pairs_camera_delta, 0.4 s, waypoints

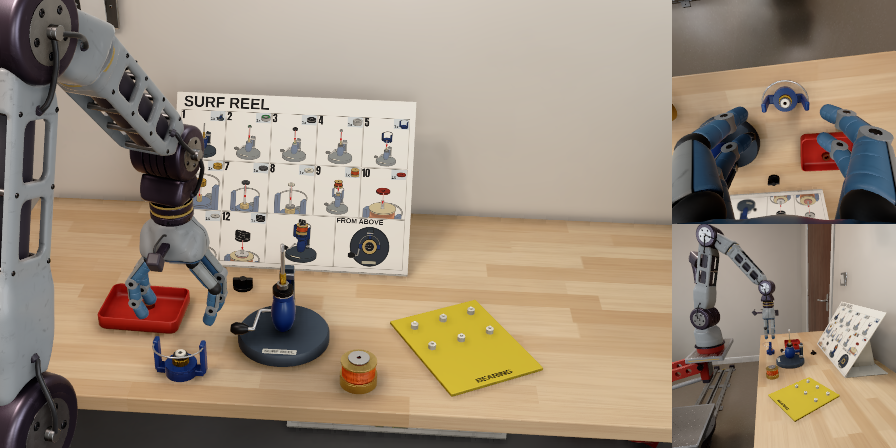R -227 119 1462, -1 87 50, -99 -9 12, 80, tips 18 -48 146, 18 48 146, -18 48 146, -18 -49 147. Camera 952, 1 -87 -50

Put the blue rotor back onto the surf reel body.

position x=-5 y=+26 z=+11 rotation rx=+0.0 ry=-0.2 rz=+0.1 grip=+1 thumb thumb_x=+0 thumb_y=-1 thumb_z=+0 index index_x=+0 index_y=+0 index_z=+0 middle middle_x=+0 middle_y=+0 middle_z=+0 ring ring_x=+0 ring_y=+0 ring_z=+0
